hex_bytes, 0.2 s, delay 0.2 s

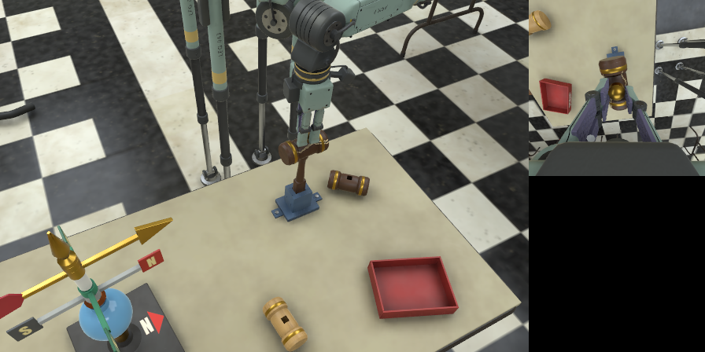R 88 649 638, 0 100 0, -30 0 95, 26. Base. Camera 1657, 1 78 62, 100 -1 0

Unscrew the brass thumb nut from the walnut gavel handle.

7FB8007FA7F77FF86CFFF800800800
